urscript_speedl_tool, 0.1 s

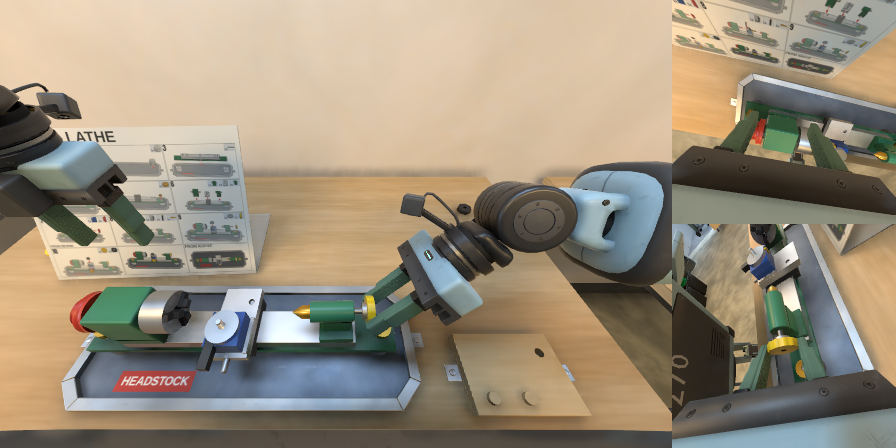R 54 312 131, -71 66 -24, 0 34 94, 38. L -297 228 198, 0 100 1, 100 0 1, 69. Base. Head 0 46. Camera 440, 0 72 69, 100 0 0

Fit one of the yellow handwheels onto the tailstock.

speedl(in_tool([0.006, -0.006, -0.008, 0.00, 0.00, 0.00]), a=5) # right
rq_move(190) # right
speedl(in_tool([0.000, 0.000, 0.000, 0.00, 0.00, 0.00]), a=5) # left
rq_move(96) # left
set_base([0.000, 0.000, 0.00])
set_head([0.00, 0.00])
